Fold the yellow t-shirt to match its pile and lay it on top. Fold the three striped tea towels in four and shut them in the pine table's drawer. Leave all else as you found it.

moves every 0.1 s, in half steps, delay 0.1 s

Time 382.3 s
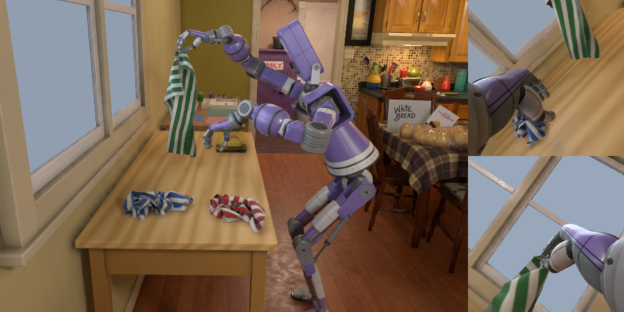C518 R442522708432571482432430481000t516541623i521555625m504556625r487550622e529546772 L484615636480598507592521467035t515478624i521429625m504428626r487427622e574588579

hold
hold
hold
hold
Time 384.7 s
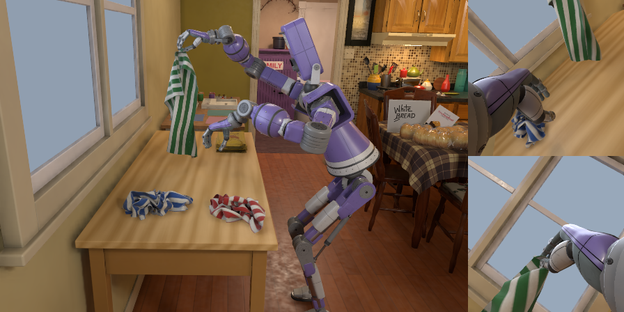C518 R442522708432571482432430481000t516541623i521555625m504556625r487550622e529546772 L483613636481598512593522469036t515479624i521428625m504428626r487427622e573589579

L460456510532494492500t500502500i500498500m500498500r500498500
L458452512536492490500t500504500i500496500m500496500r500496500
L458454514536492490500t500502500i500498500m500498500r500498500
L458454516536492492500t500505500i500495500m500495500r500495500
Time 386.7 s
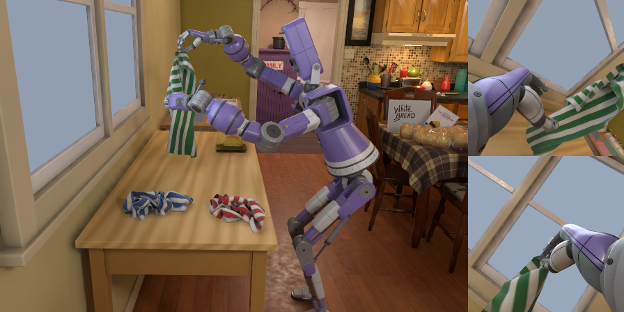C518 R442522708432571482432430481000t516541623i521555625m504556625r487550622e529546772 L443572666498519598600502501071t514496625i521410626m504410626r488410622e535597610

L478486528522500496500
L490492516512500498500
hold
L500500500
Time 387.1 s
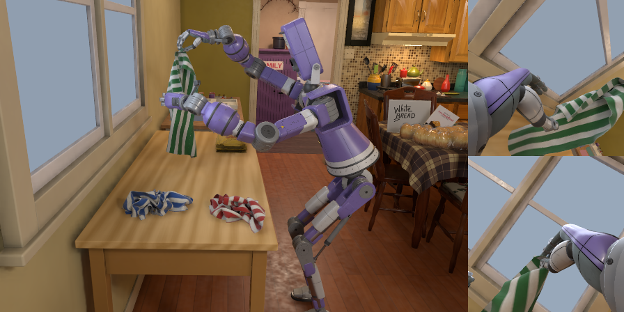C518 R442522708432571482432430481000t516541623i521555625m504556625r487550622e529546772 L440570670499509600600500501072t514497625i521409626m504409626r488409622e533598615

hold
L500500500t501498500i500502500m500503500r500502500
L504498510i500501500m500501500r500504500
L508496520502500500500t501493500i500504500m500502499r500506500
L514494532504500500500t500497500i500504500m500504500r500503500
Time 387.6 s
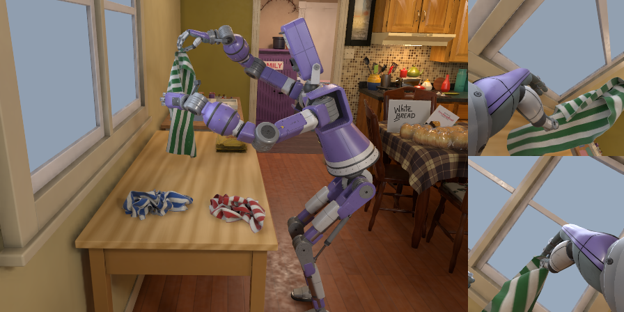C518 R442522708432571482432430481000t516541623i521555625m504556625r487550622e529546772 L441569672499508600600500501068t515494625i521411626m504411625r488412622e533599614

L516492542506500500500t500494500i500509500m500508500r500506500
L514492548506498500500t500491500i500511500m500512500r500510500
L512492550t500490500i500512500m500512500r500512500
L508496552504500500500t500490500i500510500m500511500r500511500
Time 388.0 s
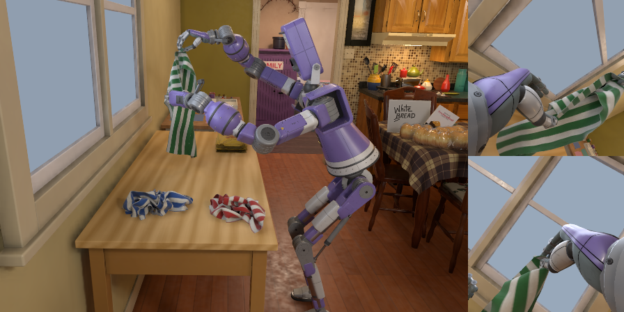C518 R442522708432571482432430481000t516541623i521555625m504556625r487550622e529546772 L443568681498505600600500502047t515485625i521423626m504423625r488422622e533601615

L504498554506500500500t500492500i500506500m500505500r500506500e492500514
L502500558t500497500i500504500m500504500r500504499
L502498556504500500500t500497500
L502500548t500497499i500503499m500503499r500501500
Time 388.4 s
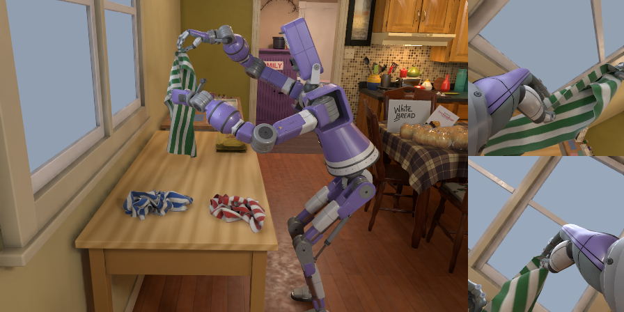C518 R442522708432571482432430481000t516541623i521555625m504556625r487550622e529546772 L444567693498502600600500502034t516478625i521430626m504429625r488429621e531601619

L502500536502500500500t499498500i500501500m500501500
L500500518502500500500
L500500506i500499500
hold
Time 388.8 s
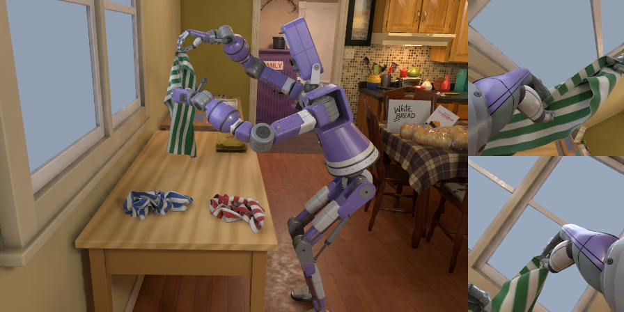C518 R442522708432571482432430481000t516541623i521555625m504556625r487550622e529546772 L444567698498500600600500502031t515477625i521430625m504430625r488429622e530601621

hold
Lt500497499i500501500m500501500r500503500
Lt501492498i500504499m500502499
Lt500499500i500501500m500501500
Lt501495499i500502500m500502500
Lt501490498i500504499m500503499
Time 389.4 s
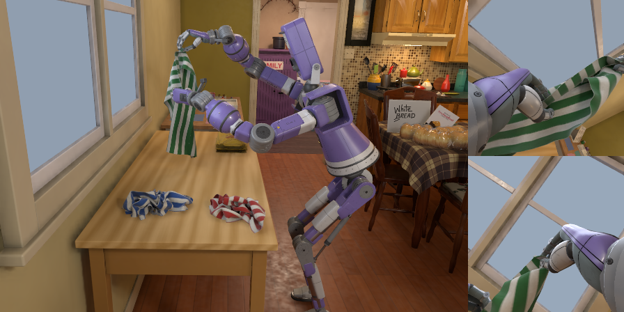C518 R442522708432571482432430481000t516541623i521555625m504556625r487550622e529546772 L444567698498500600600500502026t515472624i521432625m504432625r488432622e530601621

Lt500501500i500500501m500501500
Lt499504501r500503500
Lt499501500i500501500m500501500
Lt500501501i500502500m500501500
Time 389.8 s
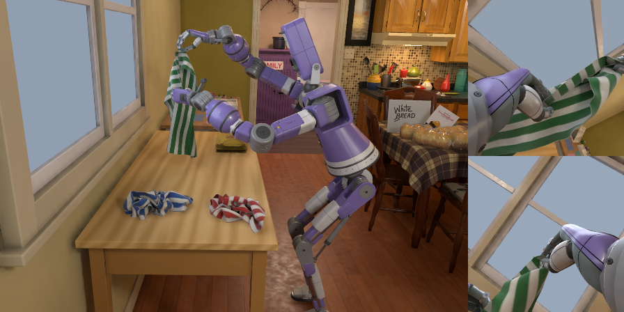C518 R442522708432571482432430481000t516541623i521555625m504556625r487550622e529546772 L444567698498500600600500502024t515472624i521433626m504433625r488434622e530601621

Lt500499500i500503499
Lt501493499i500505499m500502500r500501500
Lt500501500i499500500m500499500
Lt500495499i500502500m500501500
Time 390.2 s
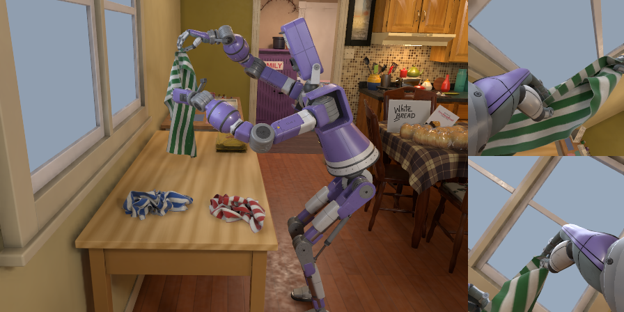C518 R442522708432571482432430481000t516541623i521555625m504556625r487550622e529546772 L444567698498500600600500502016t516468623i521437624m504435625r488436622e530601621

Lt499503501i500499501m500501500
Lt500499501i500503501m500504501r500503500
Lt500500501m500504500
Lt500498500i500502500m500501500
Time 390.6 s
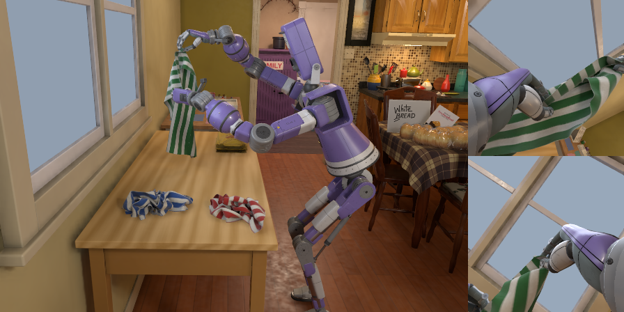C518 R442522708432571482432430481000t516541623i521555625m504556625r487550622e529546772 L444567698498500600600500502015t515468624i521439626m504437625r488438622e530601621

Lt501491498i500505498m500502499
Lt500496500i500503499m500504500r500503500
Lt500497499i500503499m500501500r500506500
Lt500494498i500505499m500502499r500506500
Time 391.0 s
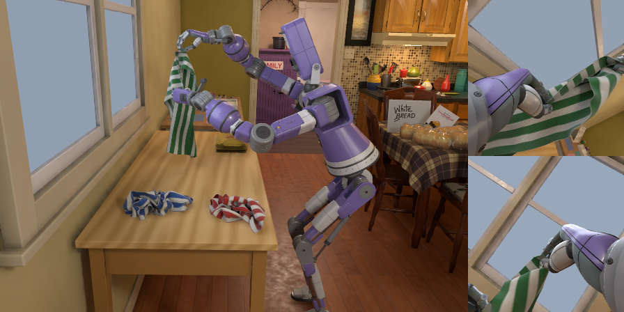C518 R442522708432571482432430481000t516541623i521555625m504556625r487550622e529546772 L444567698498500600600500502006t515463624i521442625m504440625r488441622e530601621

Lt500503501i500499501m500499500r500501500
Lt500497500i500501500m500502500r500502500
Lt501492498i500503499m500503500
Lt501485494i500507497m500506498
